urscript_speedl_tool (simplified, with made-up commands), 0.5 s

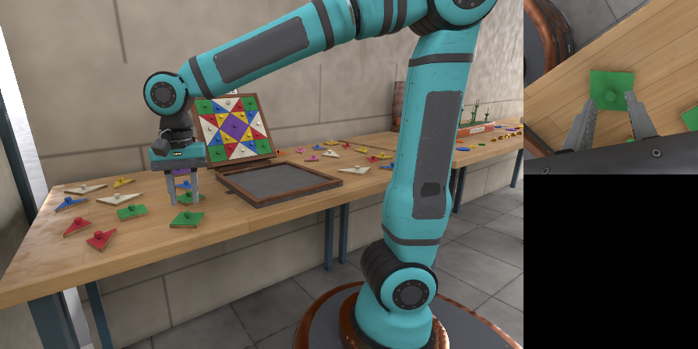R -182 224 572, 0 100 0, -98 0 -18, 36. Camera 286, -1 29 96, 100 4 0

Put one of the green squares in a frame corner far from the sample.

speedl(in_tool([-0.001, -0.001, 0.002, 0.00, 0.01, 0.01]), a=5)
rq_move(172)
